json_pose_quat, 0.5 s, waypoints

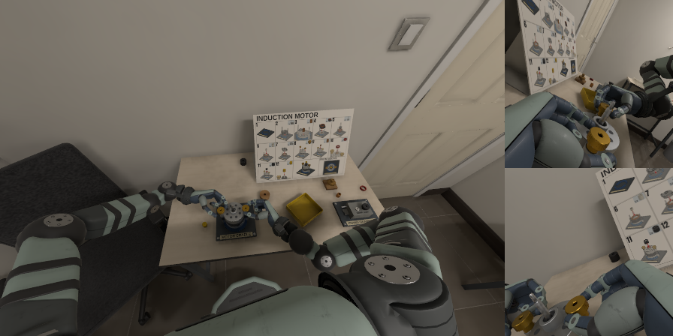R 384 -78 98, 38 90 -22, 92 -39 -1, 10, tips 15 22 104, 14 53 105, 5 37 53, -8 36 47. L 404 15 100, -87 -45 -22, -46 89 0, 22, tips 13 -15 104, 13 -63 105, 6 -36 62, -8 -34 55. Base. Head -16 51. Camera 126 -22 648, 61 -18 -78, -28 -96 0
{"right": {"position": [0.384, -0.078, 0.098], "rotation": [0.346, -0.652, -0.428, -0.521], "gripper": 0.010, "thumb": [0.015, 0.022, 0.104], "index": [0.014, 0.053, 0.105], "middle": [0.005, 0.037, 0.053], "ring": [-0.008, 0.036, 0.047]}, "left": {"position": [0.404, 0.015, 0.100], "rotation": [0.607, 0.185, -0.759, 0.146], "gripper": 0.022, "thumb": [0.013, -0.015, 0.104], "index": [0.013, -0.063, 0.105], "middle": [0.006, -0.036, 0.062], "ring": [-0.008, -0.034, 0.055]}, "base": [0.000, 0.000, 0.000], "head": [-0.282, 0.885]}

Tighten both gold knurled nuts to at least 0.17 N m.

{"right": {"position": [0.384, -0.077, 0.097], "rotation": [0.347, -0.653, -0.428, -0.520], "gripper": 0.000, "thumb": [0.016, 0.048, 0.094], "index": [0.017, 0.031, 0.096]}, "left": {"position": [0.400, 0.015, 0.100], "rotation": [0.542, 0.392, -0.675, 0.311], "gripper": 0.021, "thumb": [0.013, -0.016, 0.104], "ring": [-0.009, -0.034, 0.055]}}
